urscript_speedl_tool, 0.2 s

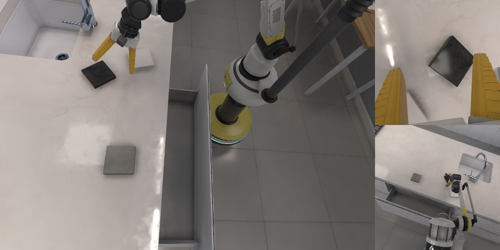R -193 635 534, -40 89 -21, -91 -41 -1, 111. Camera 1127, 14 90 42, 99 -15 0

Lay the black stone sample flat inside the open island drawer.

speedl(in_tool([-0.060, 0.104, 0.091, -0.07, 0.43, 1.55]), a=5)
rq_move(0)
